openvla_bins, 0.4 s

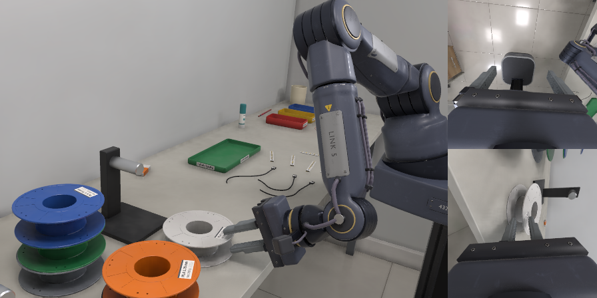R 19 167 770, -79 26 55, -35 -93 -7, 26. L 378 -1 535, -6 94 32, -87 -21 45, 110. Camera 452, 7 -94 -32

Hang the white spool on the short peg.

117 127 134 128 128 128 60 128 128 128 128 128 128 255
